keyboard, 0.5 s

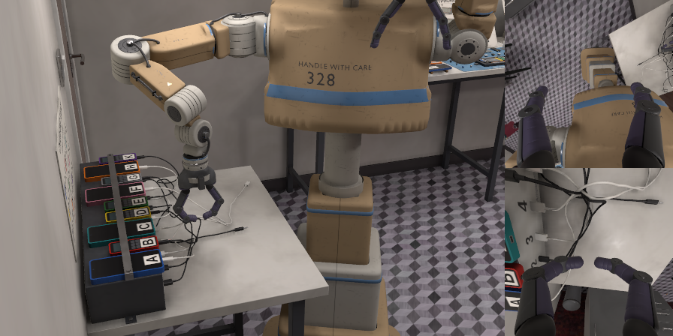R -142 757 1249, 1 100 -4, 92 0 38, 15, tips 0 -16 130, 0 15 131. L 327 311 1220, 0 100 0, -99 0 15, 126, tips 0 75 146, 0 -74 147. Base. Camera 870, -1 44 90, 100 2 0

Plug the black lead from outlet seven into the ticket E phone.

R> d25 f16 w46 q35 x1
